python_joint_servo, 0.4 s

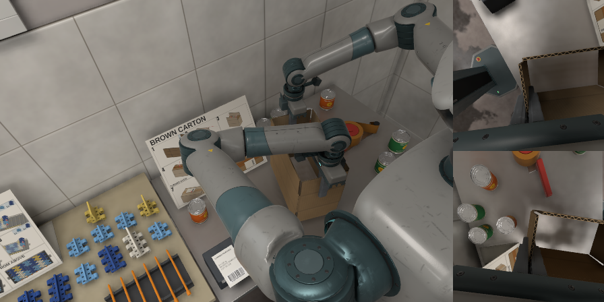R joints 89 34 -111 96 87 -68 -8, 620 -188 199, 0 0 -100, -95 32 0, 3. L joints 74 1 -101 118 71 -88 10, 352 -95 201, 0 0 -100, 95 -32 0, 3. Torso joints 869. Base. Camera -12 377 1077, 59 -27 -76, -52 -85 -10
right.servo_j([1.554, 0.586, -1.942, 1.671, 1.511, -1.189, -0.148])
right.gripper.move(0.003)
left.servo_j([1.299, 0.021, -1.756, 2.058, 1.243, -1.536, 0.175])
left.gripper.move(0.003)
torso.move(0.869)
base.move(0.000, 0.000, 0.000)

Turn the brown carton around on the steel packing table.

right.servo_j([1.500, 0.572, -1.949, 1.638, 1.471, -1.155, -0.128])
right.gripper.move(0.000)
left.servo_j([1.256, 0.023, -1.804, 2.022, 1.181, -1.502, 0.140])
left.gripper.move(0.000)
